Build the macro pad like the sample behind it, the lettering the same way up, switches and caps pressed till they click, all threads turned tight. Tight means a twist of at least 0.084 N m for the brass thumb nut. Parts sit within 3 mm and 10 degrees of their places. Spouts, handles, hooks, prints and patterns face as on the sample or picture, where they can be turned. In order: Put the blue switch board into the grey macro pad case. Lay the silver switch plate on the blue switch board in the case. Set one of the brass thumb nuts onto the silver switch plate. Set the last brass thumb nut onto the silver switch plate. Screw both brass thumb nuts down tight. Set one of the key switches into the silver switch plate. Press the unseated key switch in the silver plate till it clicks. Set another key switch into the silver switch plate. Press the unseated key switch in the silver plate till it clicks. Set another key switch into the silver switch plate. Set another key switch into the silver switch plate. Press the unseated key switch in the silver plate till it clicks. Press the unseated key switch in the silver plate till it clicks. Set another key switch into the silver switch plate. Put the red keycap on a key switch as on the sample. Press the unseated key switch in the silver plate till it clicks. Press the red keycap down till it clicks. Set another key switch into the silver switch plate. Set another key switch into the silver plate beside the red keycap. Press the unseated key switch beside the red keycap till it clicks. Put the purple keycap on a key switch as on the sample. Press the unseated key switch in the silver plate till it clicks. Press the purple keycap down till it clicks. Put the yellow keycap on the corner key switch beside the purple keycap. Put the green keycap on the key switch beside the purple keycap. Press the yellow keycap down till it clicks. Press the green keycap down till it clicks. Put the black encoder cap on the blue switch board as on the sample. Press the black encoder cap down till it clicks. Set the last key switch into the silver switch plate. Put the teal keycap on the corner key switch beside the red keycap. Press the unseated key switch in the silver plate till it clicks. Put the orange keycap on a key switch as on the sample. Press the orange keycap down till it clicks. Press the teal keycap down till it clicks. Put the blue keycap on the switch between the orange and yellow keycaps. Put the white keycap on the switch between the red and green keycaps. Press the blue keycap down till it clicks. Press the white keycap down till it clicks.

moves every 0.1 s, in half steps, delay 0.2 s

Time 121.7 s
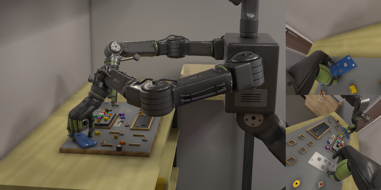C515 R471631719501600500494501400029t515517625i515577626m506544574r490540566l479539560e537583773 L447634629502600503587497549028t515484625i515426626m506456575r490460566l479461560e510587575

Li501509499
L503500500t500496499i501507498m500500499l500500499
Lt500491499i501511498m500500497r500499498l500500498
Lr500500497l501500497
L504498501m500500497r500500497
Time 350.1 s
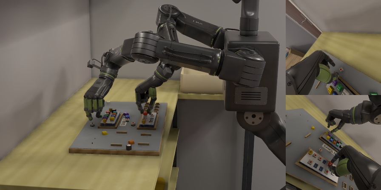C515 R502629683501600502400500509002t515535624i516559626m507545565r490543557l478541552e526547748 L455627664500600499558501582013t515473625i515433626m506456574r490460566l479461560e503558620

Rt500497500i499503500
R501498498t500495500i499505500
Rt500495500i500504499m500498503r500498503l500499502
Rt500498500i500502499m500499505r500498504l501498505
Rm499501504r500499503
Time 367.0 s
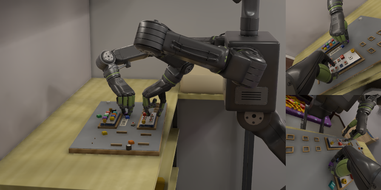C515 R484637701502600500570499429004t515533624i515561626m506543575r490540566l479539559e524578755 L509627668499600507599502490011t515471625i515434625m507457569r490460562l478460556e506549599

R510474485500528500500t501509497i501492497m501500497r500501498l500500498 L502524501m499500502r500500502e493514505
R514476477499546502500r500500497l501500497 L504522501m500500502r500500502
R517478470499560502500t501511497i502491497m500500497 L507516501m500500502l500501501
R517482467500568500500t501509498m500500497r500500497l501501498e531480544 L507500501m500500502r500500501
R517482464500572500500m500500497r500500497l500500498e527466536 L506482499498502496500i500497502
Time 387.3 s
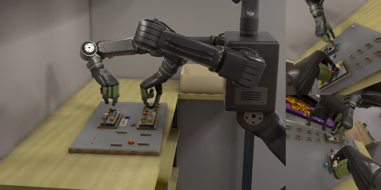C515 R468628705502600501575499434011t515528624i515565625m507543574r490540566l478539559e517574736 L506624688499600500600501492005t515468625i515440626m506456564r490459558l478459552e506549619

hold
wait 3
R504498495 L501498496
hold
hold
R504498498499500502500 L501498498
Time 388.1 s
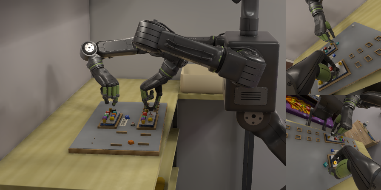C515 R468628705502600501575499434011t515528624i515565625m507543574r490540566l478539559e517574736 L506625687499600500600501492005t515468625i515440626m506456564r490459558l478459552e506549619

hold
R503498500
L500500497504502501500
L499502494507502501500
L501504493506502499500
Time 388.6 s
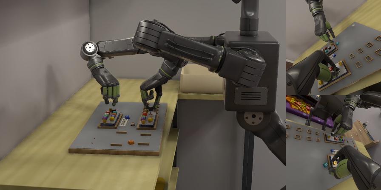C515 R468628705501600500575499434011t515528624i515565625m507543574r490540566l478539559e517574737 L506625687499600500600501492005t515468625i515440626m506456564r490459558l478459552e506549619

L498504496
L500504500
L502502504
L506500502
hold
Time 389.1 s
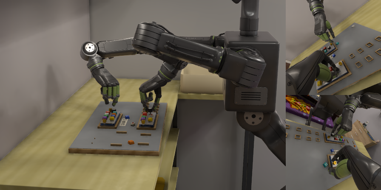C515 R468628705501600500575499434011t515528624i515565625m507543574r490540566l478539559e517574737 L506627687499600504600501490005t515468625i515440626m506456564r490459558l478459552e505551617

L505500497
L504502495
L501506496
L501508498t501493498i501507498r500499499
L500504500t500498499i500502499r500499500
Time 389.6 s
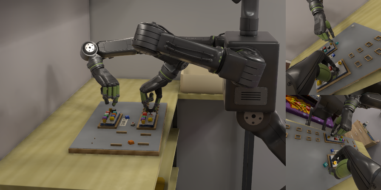C515 R468628705501600500575499434011t515528624i515565625m507543574r490540566l478539559e517574737 L506627687499600504600502490005t515468625i515439626m506456564r490459558l478459552e505551617

Lt500501500i500499500r500501500
Lt500503500i500497500r500501500
Lt500505500i499495500
Li499495500m500501504r500500503l500502502
Lt500501500i500497500m500501505r500500504l501502503
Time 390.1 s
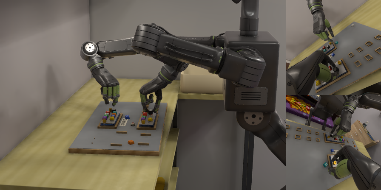C515 R468628705501600500575499434011t515528624i515565625m507543574r490540566l478539559e517574737 L506628687499600504600501490009t515470625i515437626m506456564r490459558l478459552e505552617

L503498500i500500499m500500503r500501503l501502503
Lm500500502r500500502l500500505
Lt500499500m500500502r500500502l500500503
L501494498r500500502l500500503
L501488498m500500502r500500502
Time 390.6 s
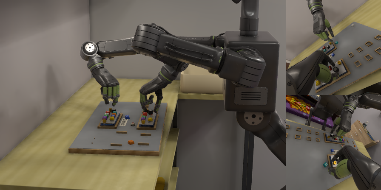C515 R468628705501600500575499434011t515528624i515565625m507543574r490540566l478539559e517574737 L506628687499600504600502490012t515472625i515434625m507457569r490459562l479461557e505552617

L507482498503500500500m500500502r500500502
L519482495510500501500m500500502r500500502
L528490495514500499500i500501500m500500502
L522502495511500499500m500500502e498504490
L511514496506500499500
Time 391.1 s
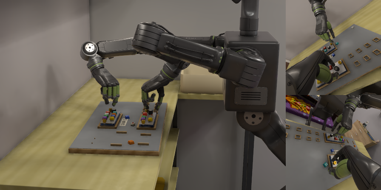C515 R468628705501600500575499434011t515528624i515565625m507543574r490540566l478539559e517574737 L508625687499600508600502490011t515472625i515434625m507457572r490460565l479461559e505551615

L504522498m499499502
L504528498
L504528498
L505528497i500497502
L508528496
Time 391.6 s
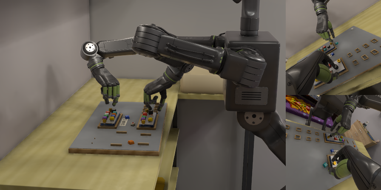C515 R468628705501600500575500434011t515528624i515565625m507543574r490540566l478539559e517574737 L509627686497599514599504491010t515472625i515437624m506456574r490460566l479461559e504553614

L513526497i499495503
L513528500i499493503
L510524503i499493502
L509508502i499492502
L506490499498504493500t500499500i499494502
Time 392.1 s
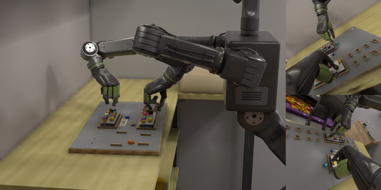C515 R468628704501600501575499434011t515528624i515565625m507543574r490540566l478539559e517574736 L509627686496599514599505491010t515472625i515438625m506456575r490460566l479461559e504553615

L497482495498516496500
L489482488498530499500i499500500e504482446
L481486482497548500500i500503499
L477488478496562502500i501504499
L474492478496568502500
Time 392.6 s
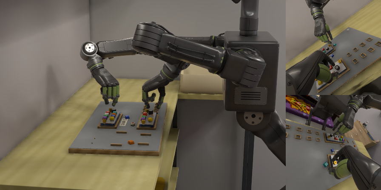C515 R468628705501600500575499434011t515528624i515565625m507543574r490540566l478539559e517574737 L508624685501599511597502474012t515471625i514432627m506456575r490460566l479461559e505550609

L474494478496570502500e518494419
L475496479497566503500
L479496482497560503500
L480498483497556503500
L480500486499552504500
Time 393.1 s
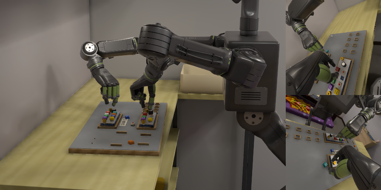C515 R468628705501600500575499434011t515528624i515565625m507543574r490540566l478539559e517574737 L501623679505600504563500423010t515471625i516436626m506456575r490460566l479461559e509549587

L480502486499550504500
L482504485499550504500
L482504485500550503500
L483506483500552503500
L483508483499556504500
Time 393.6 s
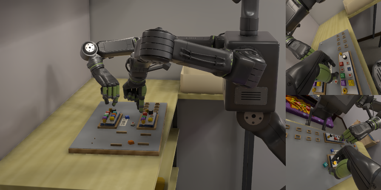C515 R468628705501600500575499434011t515528624i515565625m507543574r490540566l478539559e517574737 L496623675504600500520499402010t515471625i516436626m506456575r490460566l479461559e510551581

R503498500 L481508482501560506500
L480510483502560504500
L482510485502556504500e488538521
L486510488502542504500e490520521
L492508494500526503500
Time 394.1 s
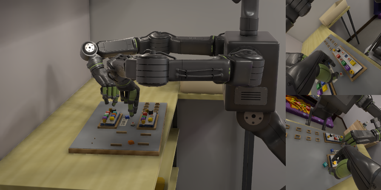C515 R468628705501600500575499434011t515528624i515565625m507543574r490540566l478539559e517574737 L490626670502600500467500406010t515471625i516436626m506456575r490460566l479461559e507568580

L498510496499514502500
L500506497
L501504498
hold
hold
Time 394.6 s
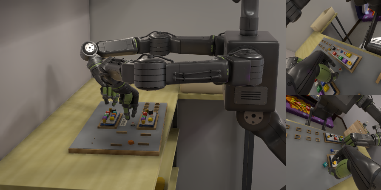C515 R468628705501600500575499434011t515528624i515565625m507543574r490540566l478539559e517574737 L488628668500600500450500413010t515471625i516436626m506456575r490460566l479461559e506571583

hold
hold
hold
L503498503
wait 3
R511512509 L512508495500498500500
R517526517501502498500 L519516490499494502500
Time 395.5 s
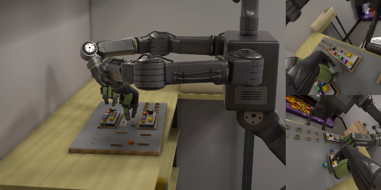C515 R468628705501600500575499434011t515528624i515565625m507543574r490540566l478539559e517574737 L488629669500600500451500413010t515471625i516436626m506456575r490460566l479461559e506572583

R514526514 L515520494
R506520505 L507520498
R503520500 L503516500
R503520500 L500508500t500494500i500506500
R503514500
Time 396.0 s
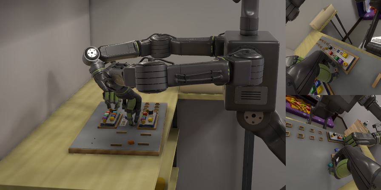C515 R470634707502600501575499433011t515528624i515565625m507543574r490540566l478539559e518577741 L491634667500600499453499412010t515471625i516436626m506456575r490460566l479461559e507573581

R503506500t500504500i500496500 Lt500494500i501507500
Lt500494500i501507500
R503500500t500504500i500495500 Lt500496499i500505499m500500499
Rt501503500i501494500 Lt501492497i501509496m501500497r500500498l500499498
Rt500503500i501494500 Lr500500497l501500497
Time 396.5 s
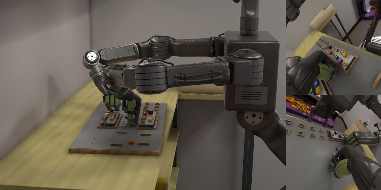C515 R470637707502600501575499434007t515532624i515563626m507543574r490540566l478539559e518579740 L490634667499600499453499412002t515466625i516441627m506456575r490460566l479461559e507574581

Rt500503500i501493499 Lt501489497i502510497m500500497l501500497
Rt500501500i500495499 Lm500500497r500500497l501499498
Rt501505498i501492497m500500498r500500499l501500499 Lm500500497r500500497l500500498
Rt501506498i501491497m500500497r500500497l501500497 L503496500
R504502501t501508498i501491497m500500497 L503480500m500500497r500500497l500500498
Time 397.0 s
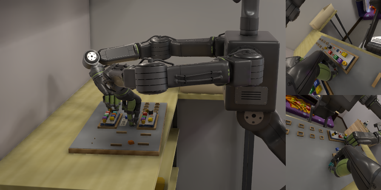C515 R470637707502600501575499434004t515533624i515561626m506543574r490540566l478539559e518579740 L490634667499600499453499412001t515465625i516442626m506456570r490460562l479460556e507574581

R507500498m500500497r500500497l501500497 L503460500500502500500
Rm500500497r500500497l500500498 L507448504500512500500e497478510
R504498501i501493498m500500497l500500498 L515448507500526500500m500500497r499499499l500499499e493478520
R504488501m500500497r500500497l500501498 L524458512500542500500e488488537
R506478499500498500500 L530468514500556500500e485492550
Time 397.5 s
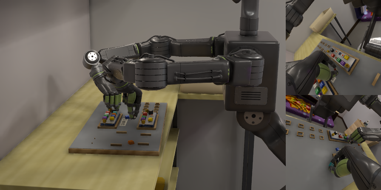C515 R471637706502600501575499433003t514533624i516558625m507543569r490540561l479539555e518579741 L491626668499600499447499415001t515465625i516442626m506456567r491460559l479460553e507571581

R519472505500490500500t502508498m500500497r500501498l500501498 L535480514500566500500r500499499l500499499
R537470512500478500500 L537486515500570500500
R556472521500464500500 L540494518500570500500
R570474525500452500500m500501499r500501499l500501499e520478551 L538500516500570500500e490502568
R582474530500446500500e525476555 L534508515500566500500e493500567
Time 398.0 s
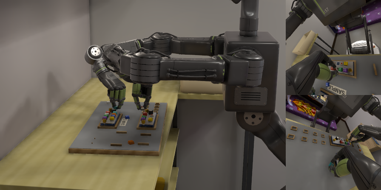C515 R476631708502600501582499443002t515534624i516559626m507544565r490541558l479540553e520576745 L500620671499600500409499458001t515465625i516442626m507456564r490458557l478458552e503569594

R589474530498442499500e527474552 L529512512500556500500
R591476532498440499500e528462547 L522516508500540500500
R589478530501440498500e529444537 L515518504499526502500
R582480527501444498500e527448530 L507522501499512502500
R572486523501452498500e525458523 L504528498500504500500
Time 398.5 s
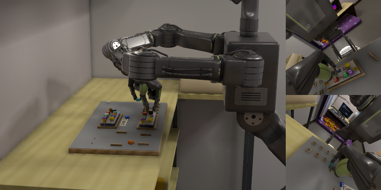C515 R498624717500600500600500492003t515534624i516559626m507545565r490541558l478541552e527568760 L507623675500600500400500508001t515465625i516442626m507456564r490458557l478458552e501571609

R551488517501466498500e517470514 L501516498
R534492510501478498500e511486509 L501508498
R517496504 L500502497
R506498499498496499500 Lt502490497r500499500
hold
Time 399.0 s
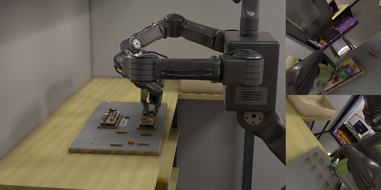C515 R513622722500600501596499526003t515534624i516559626m507545565r490541558l478541552e533558767 L507628675499600500401500511001t515465625i516442626m507456564r490458557l478458552e501573611

R501498498501500498500
hold
hold
R503498497
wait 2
L503498497
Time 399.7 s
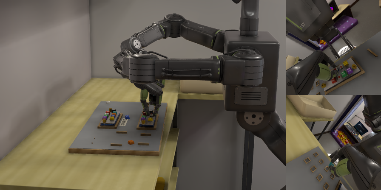C515 R513622722502600501596498527003t515534624i516559626m507545565r490541558l478541552e533558767 L507628675499600500401499511001t516465625i516442626m507456564r490457557l478458552e501573611

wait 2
R504498514502506501500 L501502496506494499500
R506496531502512501500 L501506496510490498500
R506496546502518501500 L504506498507494498500
R506496555503522503500 L506506499
R506498546503520503500e528500529 L504504498
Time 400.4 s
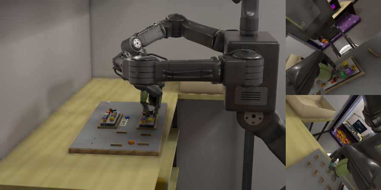C515 R513622727501600502598499521003t515534624i516559626m507545565r490541558l478541552e536558770 L507629675500600504400500507001t516465625i516442626m507456564r490457557l478458552e501574608

R504498529503512500500e519498518 L502500494
R503498513503506500500t503508497i501494498r499501500e508498506 L498500493
R503500503 L497500495
R503500497 L497500500502500501500
L499500504
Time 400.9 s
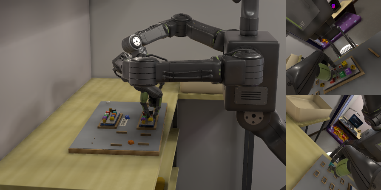C515 R514622736500600504600499508003t516534624i516559626m507545565r490542558l478541552e542558776 L507630674500600505400500507000t515465625i516442626m507456564r490457557l478458552e501575607

L503500503
Rt500507498i501492498 L506500499t501493498i500508497
L503502497t500497499i500503499
Lt499501500i500498500
Lt500503500i501497500
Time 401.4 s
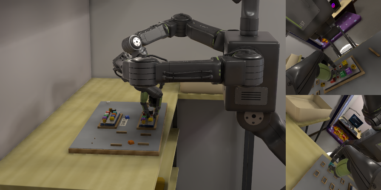C515 R514622736501600504600499509003t516535624i516560626m507545565r490542558l478541552e542559776 L507630675500600505400499507001t516465625i516442626m507456564r490457557l478458552e501575607

L503498497t500505500i500495500
L503488497498500499500t500508500i499493499m500501504r500500502l500501501
L506478499496500499500t500507500i499496499m500500504r500503504l501503503
L517480501486500501500t499503500i499499499m500500504r500503504l500501503
L530488502479500503500t499499500r500501503l501502503
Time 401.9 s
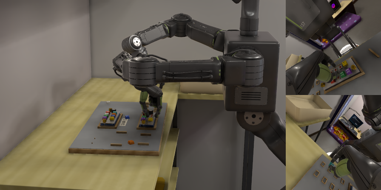C515 R514622736501600504600499509003t516535624i516559626m507545565r490542558l478541552e542559776 L508629675500600504400500507010t516471625i516435626m507456566r490458558l478459553e501575607

L524502502483500502500i500502500m500500502r500500502l501501503
L511514499492500501500t500498500m500500502r500500502l501501503
L505522497m500500502r500500502e499506510
L503524497m500500502r500500502
L503524497m500500502r500500502l500500501
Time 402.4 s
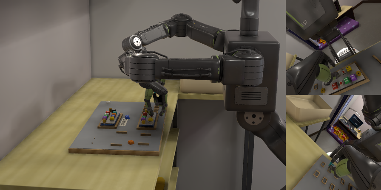C515 R514622736500600504600499509003t516535624i516559626m507545565r490542558l478541552e542559776 L512628675499600492400499507009t515470624i515436625m507456570r490460563l479462558e501573612

L504520495m500500502r500500502
L504504495m499500502l500499501
L501486493498498496500m499500502
L496476483500486497500
L490472471501472498500t500503500i499496500m500500501
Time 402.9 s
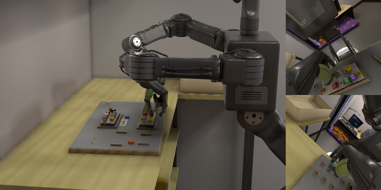C515 R514622736501600504600499509003t516535624i516559626m507545565r490542558l478541552e542559776 L512628675498600492400498507009t515471624i515436625m506457573r490460566l479461559e501572613

L485476456503454500500e504486423
L478484442503440500500e512490398
L473490433503430500500i500499500e523494381
L471494432504424501500e536494376
L472498430503424503500e546498379
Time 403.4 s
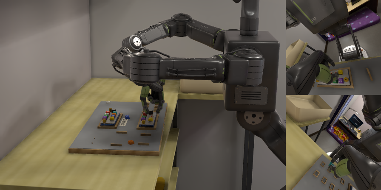C515 R514622736500600504600499509003t516535624i516559626m507545565r490542558l478541552e542558776 L507623664501600493405499467014t515473624i515433625m506456574r490460566l479461559e503570596

L472500430502424501500e554500389
L470504430502424501500e561496399
L470506430500424503500
Rt499507499 L472506430500424503500
L474506431502424504500
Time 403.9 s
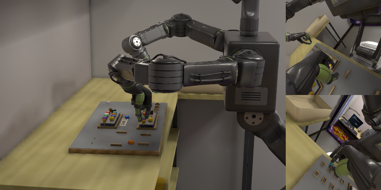C515 R514622736501600504600499509003t516535624i516559626m507545565r490542558l478541552e542559776 L499624646503600497452499412014t515473624i515433625m506456574r490460566l479461559e516569564

L471508432500424503500
Rt501508498 L471508434500424503500e569498446
L475508440500430503500e560498459
L478508448499440502500e550500469
L485510462499456502500e534504481
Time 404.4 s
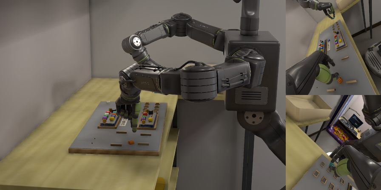C515 R514621736501600504600499509003t514534624i516559626m507545565r490542558l478541552e542558776 L491626627501600500523500403014t515473624i515433625m506456574r490460566l479461559e536569544

Rt503508498 L491506477499474502500
L496508489499488502500
L500508497499494502500
hold
hold
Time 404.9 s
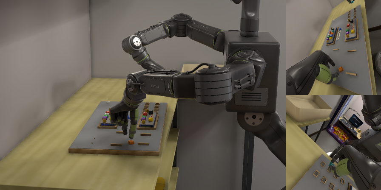C515 R514622736500600504600499509002t515535624i516559626m507545565r490542558l478541552e542559776 L487629619500600500550500414014t515473624i515433625m506456574r490460566l479461559e544570539

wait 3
R502498504 L502498501
hold
hold
L503498503
hold
